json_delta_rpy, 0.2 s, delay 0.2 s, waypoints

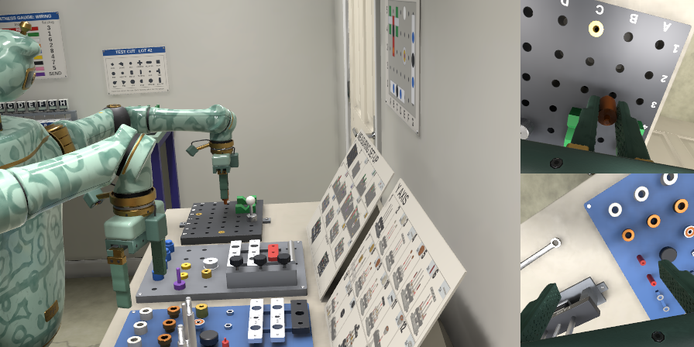R 447 -239 167, 0 0 -100, 17 99 0, 110. L 412 589 53, -1 -1 -100, -11 99 -1, 19. Base. Camera 785 -1147 599, -15 95 -27, 99 14 -6

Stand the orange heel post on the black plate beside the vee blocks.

{"right": {"position": {"x": 0.2, "y": -0.4, "z": -0.2}}, "left": {"position": {"x": 1.7, "y": 6.9, "z": -9.7}, "rotation": {"roll": 1.0, "pitch": -0.4, "yaw": -0.6}, "grip": 0.00}}
